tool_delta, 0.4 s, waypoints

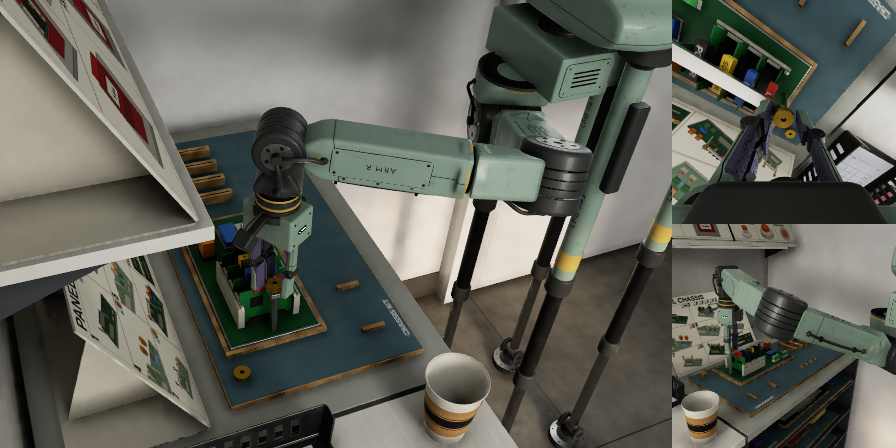R -27 799 813, 0 100 0, 83 0 -56, 31. Base. Camera 932, 5 64 76, 100 -8 0

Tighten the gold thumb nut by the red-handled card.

R500501500500500451469
